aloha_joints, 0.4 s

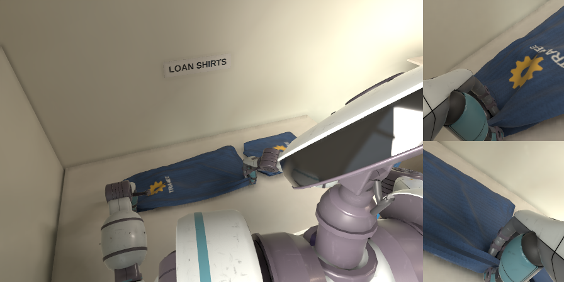R joints 68 38 -78 95 30 -57 56, 732 -85 22, 1 1 -100, 98 20 1, 21, tips 21 36 153, 29 77 154, 6 79 154. L joints 20 20 14 101 18 -74 2, 641 471 21, 0 0 -100, -98 -20 0, 22, tips 21 -36 153, 30 -78 154, 6 -79 154. Torso joints 538. Base. Camera -129 212 959, 78 -10 -62, -13 -99 -1
[0.343, 0.358, 0.246, 1.771, 0.321, -1.300, 0.037, 0.18, 0.021, -0.036, 0.153, 0.030, -0.078, 0.154, 0.006, -0.079, 0.154, 1.179, 0.657, -1.359, 1.663, 0.526, -1.000, 0.986, 0.18, 0.021, 0.036, 0.153, 0.029, 0.077, 0.154, 0.006, 0.079, 0.154, 0.538, 0.000, 0.000, 0.000]

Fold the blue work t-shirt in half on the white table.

[0.345, 0.358, 0.245, 1.767, 0.321, -1.302, 0.037, 0.00, 0.024, -0.065, 0.144, 0.030, -0.062, 0.149, 0.006, -0.070, 0.151, 1.180, 0.655, -1.360, 1.659, 0.530, -1.003, 0.982, 0.00, 0.024, 0.066, 0.144, 0.030, 0.062, 0.148, 0.006, 0.070, 0.151, 0.537, 0.000, 0.000, 0.000]
